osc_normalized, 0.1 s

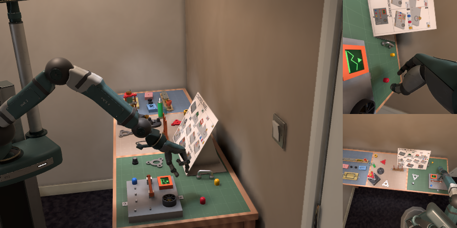R 496 519 122, 50 -5 -87, 9 100 0, 18, tips 15 24 124, 16 70 125, 6 44 74. Base. Camera 1480 -304 867, -73 58 -36, 64 77 -4

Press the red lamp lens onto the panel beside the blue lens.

[0.096, 0.046, -0.035, -0.003, 0.001, -0.023, 0.62, 0.000, 0.000, 0.000, 0.000, 0.000, 0.000, 0.000, 0.000, 0.000, 0.000, 0.000, 0.000]
